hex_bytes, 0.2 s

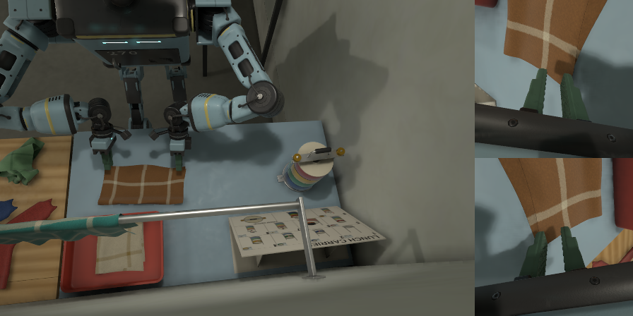R -360 1067 372, 1 79 -61, 1 -61 -79, 20. L -109 1067 377, 1 79 -61, -2 61 79, 20. Base. Camera 1106, 9 93 36, 99 -10 0

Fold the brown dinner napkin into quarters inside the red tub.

7EB84F7A690A84079FC1B7F281B7567117B2791C1C800800800
